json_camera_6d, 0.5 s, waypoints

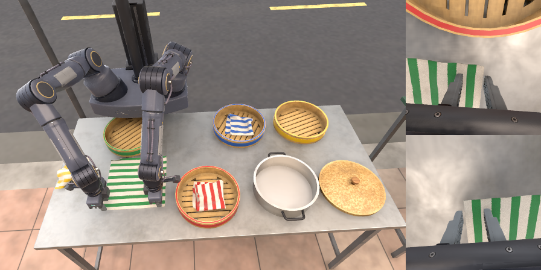R -407 284 1119, 2 63 77, -7 -77 63, 32. L -181 269 1125, 2 64 77, 6 77 -64, 32. Base. Camera 1796, -2 -65 -76
{"right": {"position": [-0.407, 0.284, 1.119], "rotation": [-0.998, 0.064, -0.025, -0.065, -0.771, 0.633], "gripper": 0.032}, "left": {"position": [-0.181, 0.269, 1.125], "rotation": [0.998, -0.061, 0.024, 0.062, 0.768, -0.637], "gripper": 0.032}, "base": [0.000, 0.000, 0.000]}

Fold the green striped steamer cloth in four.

{"right": {"position": [-0.406, 0.299, 1.132], "rotation": [-0.998, 0.064, -0.025, -0.065, -0.770, 0.634], "gripper": 0.032}, "left": {"position": [-0.180, 0.285, 1.138], "rotation": [0.998, -0.061, 0.024, 0.062, 0.767, -0.639], "gripper": 0.032}, "base": [0.000, 0.000, 0.000]}
